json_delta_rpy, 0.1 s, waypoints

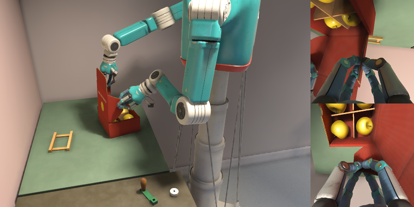R 525 37 193, 18 -1 -98, 98 5 18, 2, tips 0 -7 123, 8 0 122, 0 8 123, -9 0 123. L 390 170 168, 78 23 -58, -62 40 -68, 3, tips 0 7 123, 8 0 123, 0 -9 124, -7 0 123. Base. Camera -114 1135 733, 29 -84 -46, -94 -33 0

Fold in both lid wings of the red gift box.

{"right": {"position": {"x": -10.5, "y": 1.4, "z": -4.4}, "rotation": {"roll": 4.7, "pitch": 0.8, "yaw": -9.2}, "grip": 0.00, "thumb": {"thumb_x": 0.0, "thumb_y": 10.6, "thumb_z": -6.2}, "index": {"index_x": -18.8, "index_y": 1.0, "index_z": -13.2}, "middle": {"middle_x": 0.5, "middle_y": -20.4, "middle_z": -13.1}, "ring": {"ring_x": 19.5, "ring_y": 1.0, "ring_z": -12.7}}, "left": {"position": {"x": 3.5, "y": -13.8, "z": -5.9}, "rotation": {"roll": 0.1, "pitch": -4.0, "yaw": 7.9}, "grip": 0.01, "thumb": {"thumb_x": 0.0, "thumb_y": -14.4, "thumb_z": -8.2}, "index": {"index_x": -19.9, "index_y": 0.0, "index_z": -13.0}, "middle": {"middle_x": 0.0, "middle_y": 20.8, "middle_z": -13.5}, "ring": {"ring_x": 18.6, "ring_y": 0.0, "ring_z": -11.8}}, "base": {"forward": -0.2, "left": 0.0, "turn_left": 0.0}}
